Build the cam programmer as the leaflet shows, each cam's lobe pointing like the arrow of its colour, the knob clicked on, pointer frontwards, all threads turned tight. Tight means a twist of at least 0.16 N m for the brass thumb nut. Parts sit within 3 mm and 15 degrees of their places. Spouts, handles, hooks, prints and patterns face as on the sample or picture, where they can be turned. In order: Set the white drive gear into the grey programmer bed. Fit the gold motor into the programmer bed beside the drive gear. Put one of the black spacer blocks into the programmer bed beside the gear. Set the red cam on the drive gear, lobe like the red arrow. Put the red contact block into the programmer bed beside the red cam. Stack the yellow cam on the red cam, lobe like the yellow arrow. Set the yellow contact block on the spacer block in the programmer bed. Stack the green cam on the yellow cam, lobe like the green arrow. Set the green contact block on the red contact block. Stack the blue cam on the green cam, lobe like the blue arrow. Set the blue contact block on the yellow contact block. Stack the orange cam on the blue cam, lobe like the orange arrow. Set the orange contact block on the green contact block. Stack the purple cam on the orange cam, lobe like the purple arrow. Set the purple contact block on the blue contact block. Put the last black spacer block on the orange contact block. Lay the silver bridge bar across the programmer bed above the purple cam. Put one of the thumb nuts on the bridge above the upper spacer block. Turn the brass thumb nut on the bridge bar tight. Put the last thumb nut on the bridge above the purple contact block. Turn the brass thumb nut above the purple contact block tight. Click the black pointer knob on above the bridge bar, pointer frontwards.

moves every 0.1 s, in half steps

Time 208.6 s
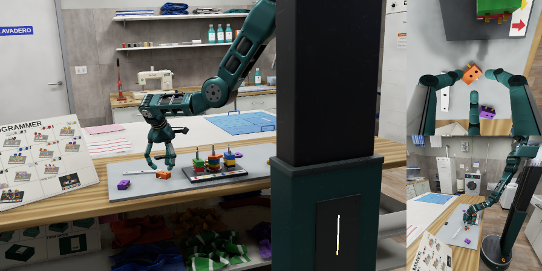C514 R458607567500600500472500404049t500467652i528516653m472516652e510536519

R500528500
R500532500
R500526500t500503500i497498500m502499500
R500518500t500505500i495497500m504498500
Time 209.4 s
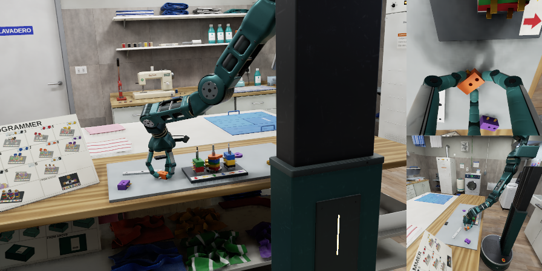C514 R458615567500600500472500404037t500474652i522513653m476514652e508534521

Rt500514494i482490491m518489491
Rt500515494i482490491
Rt500514494i483490491m519489491
R502496499
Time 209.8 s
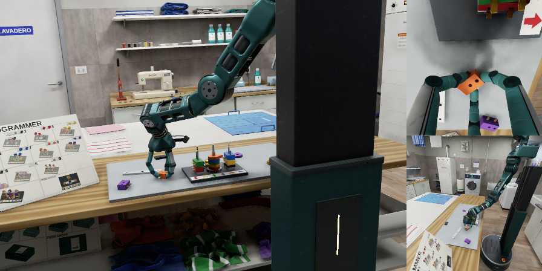C514 R458615567500600500472500404031t500477651i519511651m479512651e508534521

R502482499501500502500t500513495i484491492m518489491
R504462500503508505500t500512495m517490491
R512442500507534512500i485492493m516490492
R521430500510562522500
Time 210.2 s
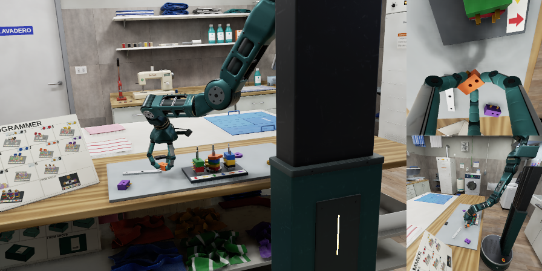C514 R459605567493600505455501410031t500476651i519511651m479512652e512538518

R527432499509578527500t500513495i484491492m518489491
R530438499507588533500m518490491
R531444501507588544500
R530450499507582553500t500512495i485492493m516490492
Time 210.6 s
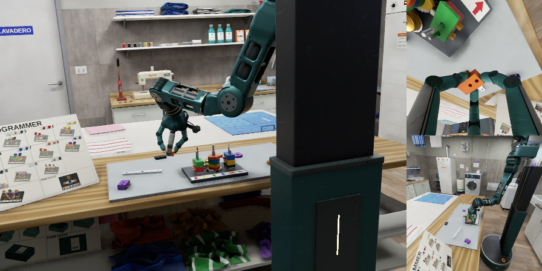C514 R465592567471593522413484454031t500477651i519511651m479512652e521543515

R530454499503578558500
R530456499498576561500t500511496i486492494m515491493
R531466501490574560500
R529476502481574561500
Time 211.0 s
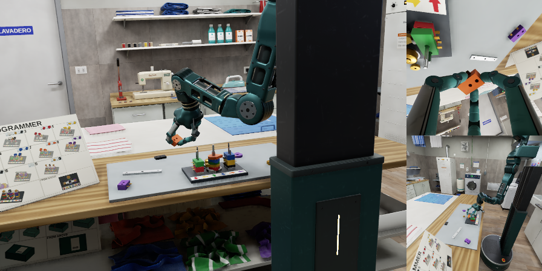C514 R471583567451576541418443508031t500476652i519511651m479512652e535548509

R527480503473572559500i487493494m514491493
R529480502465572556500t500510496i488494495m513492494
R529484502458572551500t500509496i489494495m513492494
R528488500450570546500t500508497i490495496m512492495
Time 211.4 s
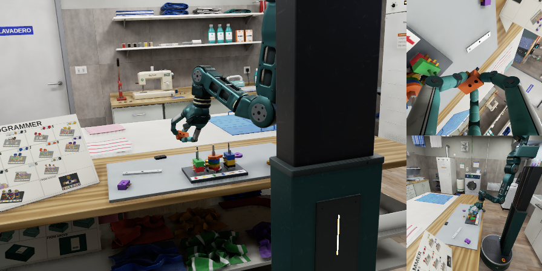C514 R477579568447568550465429561030t500476652i518511651m478513652e544550506

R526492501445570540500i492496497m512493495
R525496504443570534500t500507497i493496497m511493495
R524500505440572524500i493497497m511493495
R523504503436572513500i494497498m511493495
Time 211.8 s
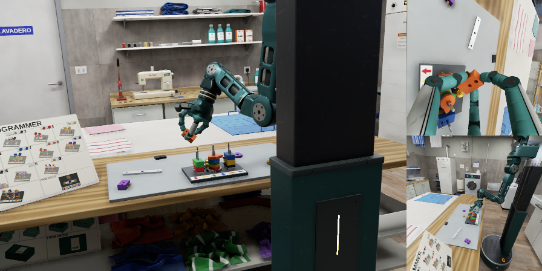C514 R483578569458579544522462590031t500476652i519511651m478513652e546550507

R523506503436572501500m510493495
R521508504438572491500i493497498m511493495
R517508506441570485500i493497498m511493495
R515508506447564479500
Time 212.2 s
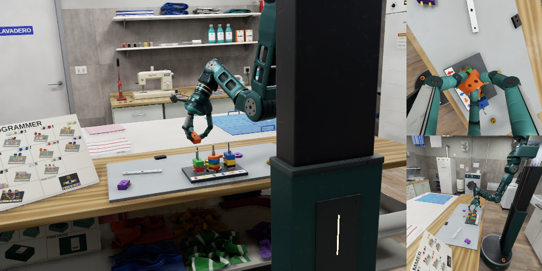C514 R488580569483597519567497574031t500476652i519511651m478513652e541548516

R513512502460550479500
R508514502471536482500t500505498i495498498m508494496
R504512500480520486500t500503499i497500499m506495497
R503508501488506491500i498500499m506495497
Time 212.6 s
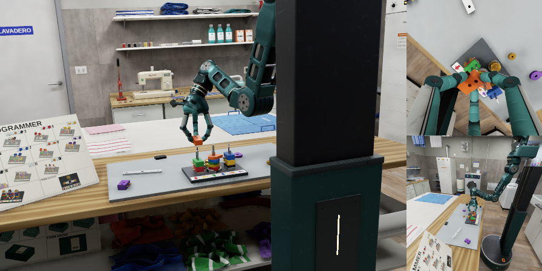C514 R490583569498600501582501557031t500476652i519511652m478513652e537546523

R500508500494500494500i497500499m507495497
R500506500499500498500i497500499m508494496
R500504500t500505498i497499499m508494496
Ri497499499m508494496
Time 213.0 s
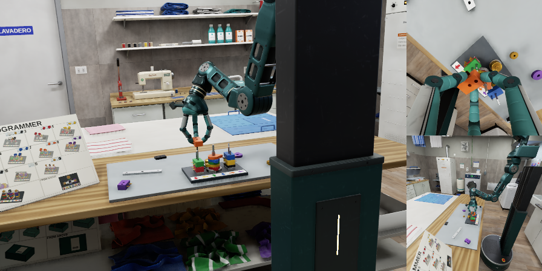C514 R490584569500600500582500557031t500476652i519511651m478513652e537545524

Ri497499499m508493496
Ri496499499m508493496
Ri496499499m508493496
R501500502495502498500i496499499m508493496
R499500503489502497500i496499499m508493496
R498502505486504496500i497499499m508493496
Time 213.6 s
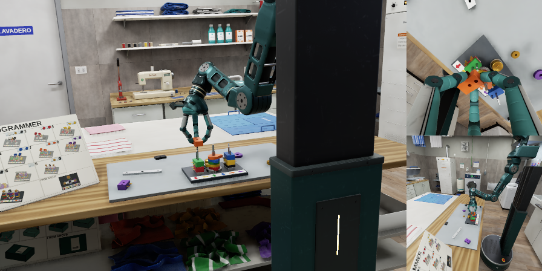C514 R490584569501600496582502557031t500476652i519511652m478513652e536544526

R499506507485504497500i497500499m509493496
R500510504490502499500i497500499m509493496
R498514501i497500499m509493496
R500518500500500500500i497500499m509493495
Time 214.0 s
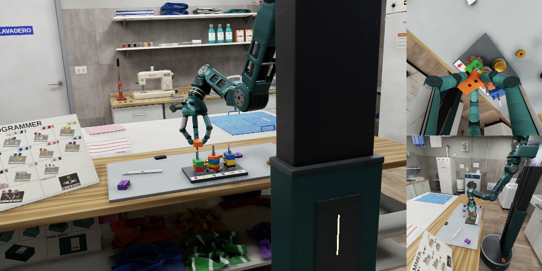C514 R489586570502599489584504555031t500476652i519511651m478513652e535543529

R502518499i497500499m509493495
R500518500i497500499m509492495
R500520500t500506498i496499499m509492496
R500518500i495499499m510492495
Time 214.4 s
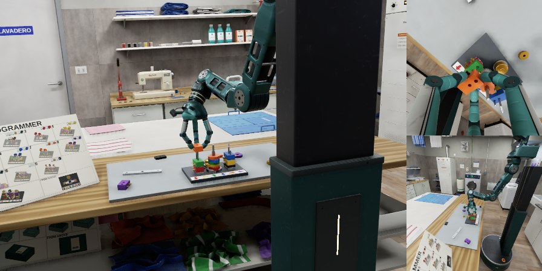C514 R489591570502599489583504555031t500476652i519511651m478513652e535543529

R500520500i495499499m510492495
R500526500i496499499m509492496
R500530500i496499499m508492496
R500530500i497500499m508493496
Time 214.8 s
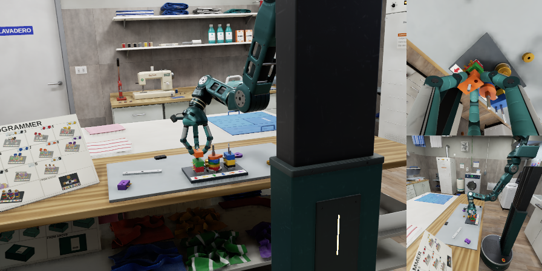C514 R489596570502599489583504555031t500476652i519511652m478513652e535543528

R500524500i497500499m508493496
R500514500i497500499m508493496
Rt500505498i497500499m507493496
Ri497500499m507493496
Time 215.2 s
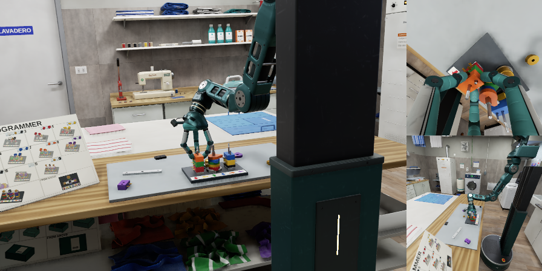C514 R490600570502599489583504555031t500476652i519511651m478513652e535543528

Ri497500499m507493496
Ri497500500m509492496
Rt499506498i496499499m510491495
Ri496499499m510491495
Rt500503499i498500499m505496498
R500502500t500499500i501500500m499500500
hold
R500500500t500498500i502501500m499501500
